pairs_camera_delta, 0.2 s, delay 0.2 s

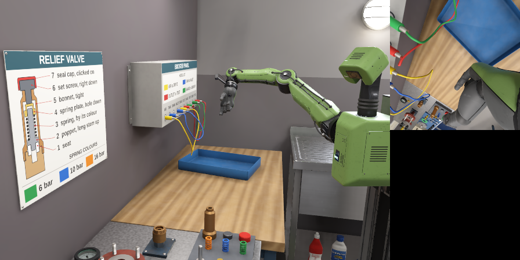R 124 -112 1620, -29 35 -89, -1 93 37, 38, tips 15 10 124, 15 83 126, 6 44 74, -10 40 66. Base. Camera 599, 1 -98 -22

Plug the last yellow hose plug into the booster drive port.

position x=+2 y=+0 z=-1 rotation rx=-0.3 ry=-0.5 rz=-0.4 grip=+1 thumb thumb_x=+0 thumb_y=+0 thumb_z=+0 index index_x=+0 index_y=+0 index_z=+0 middle middle_x=+0 middle_y=+0 middle_z=+0 ring ring_x=+0 ring_y=+0 ring_z=+0
